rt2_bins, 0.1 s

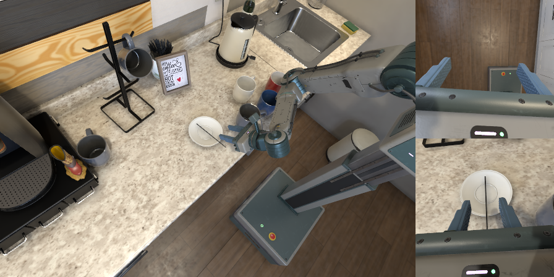R 308 -507 118, 8 -77 -63, -99 -10 0, 46. L 441 381 391, 34 -9 -94, -8 -99 6, 110. Camera 718 -345 809, -42 -24 -87, -71 69 15

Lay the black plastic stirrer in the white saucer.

1 128 128 128 128 128 128 149 128 128 128 128 128 128 0
